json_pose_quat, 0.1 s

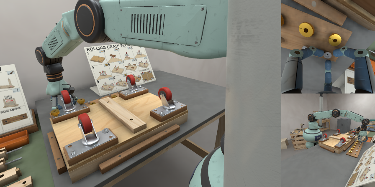R 649 212 19, 0 0 -100, 9 100 0, 27, tips 0 -21 133, 19 11 132, -18 11 132. Base. Camera -81 286 352, 76 -53 -39, -59 -81 -5
{"arm": {"position": [0.649, 0.212, 0.019], "rotation": [0.002, 0.046, 0.999, 0.002], "gripper": 0.027, "thumb": [0.000, -0.021, 0.133], "index": [0.019, 0.011, 0.132], "middle": [-0.018, 0.011, 0.132]}, "base": [0.000, 0.000, 0.000]}

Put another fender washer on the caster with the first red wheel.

{"arm": {"gripper": 0.020, "thumb": [0.000, -0.017, 0.133], "index": [0.015, 0.009, 0.132], "middle": [-0.015, 0.009, 0.132]}}
